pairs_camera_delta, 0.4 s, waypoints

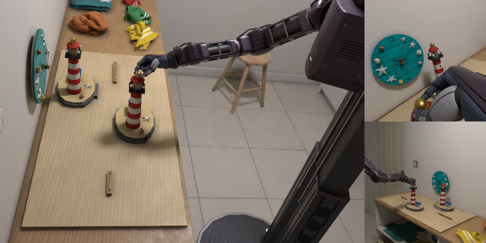R -153 -169 1336, -67 72 -18, -70 -55 45, 6, tips 13 26 104, 13 52 105, 5 37 58, -8 34 52, -17 33 47. Base. Camera 1032, 17 -75 -64

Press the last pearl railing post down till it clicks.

position x=+1 y=+1 z=+0 rotation rx=-2.9 ry=+12.1 rz=+10.2 grip=-6 thumb thumb_x=+2 thumb_y=+17 thumb_z=-6 index index_x=+3 index_y=-19 index_z=-7 middle middle_x=+0 middle_y=+0 middle_z=-4 ring ring_x=+0 ring_y=+0 ring_z=-3 little little_x=+0 little_y=+0 little_z=-2 | base forward=+0 left=+0 turn_left=+0.0
